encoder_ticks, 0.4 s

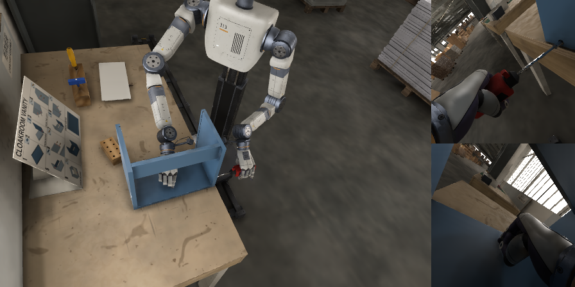R joints 63 8 -103 50 -27 -12 111, 702 62 875, 38 27 -89, 72 51 46, 0, tips 21 44 80, 17 47 124, 6 43 74, -10 40 66, -22 39 60. L joints -10 12 -11 106 -30 -69 65, 451 297 815, 15 8 -99, -70 -70 -16, 1, tips 14 -36 121, 20 -58 124, 5 -47 121, -12 -51 121, -28 -91 109. Torso joints 816. Base. Camera 1216 333 1888, -63 -16 -76, -43 89 16
2761,2136,877,2618,1743,1908,3314,0,21,44,80,17,47,124,6,43,74,-10,40,66,-22,39,60,1937,2186,1922,3257,1712,1258,2793,1,14,-36,121,20,-58,124,5,-47,121,-12,-51,121,-28,-91,109,816,0,0,2048

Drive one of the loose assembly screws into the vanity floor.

2729,2110,905,2549,1706,1947,3318,0,21,44,80,17,39,121,6,43,75,-10,40,67,-22,39,60,1959,2175,1908,3238,1687,1255,2793,0,18,-59,112,20,-44,119,5,-46,121,-12,-51,121,-27,-92,108,815,0,0,2048
